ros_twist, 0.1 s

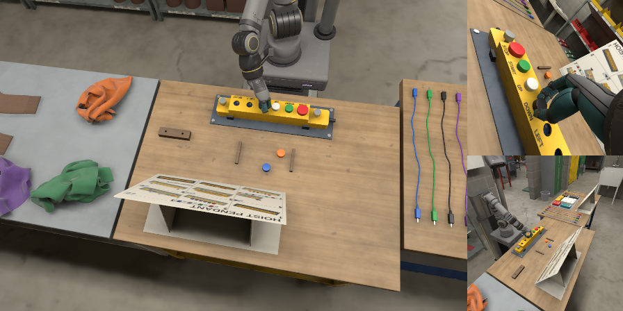R 382 -36 75, -1 1 -100, 87 48 0, 18, tips 11 22 104, 20 51 105, 6 53 105. Base. Camera 956 25 1035, -37 -12 -92, -16 98 -7

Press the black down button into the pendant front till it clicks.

twist: {linear: {x: 0.001, y: -0.001, z: 0.018}, angular: {x: 0.00, y: 0.00, z: 0.00}}
gripper: {position: 0.003}
thumb: {thumb_x: 0.000, thumb_y: 0.000, thumb_z: 0.000}
index: {index_x: 0.000, index_y: 0.000, index_z: 0.000}
middle: {middle_x: 0.000, middle_y: 0.000, middle_z: 0.000}
cmd_vel: {linear: {x: 0.000, y: 0.000}, angular: {z: 0.00}}
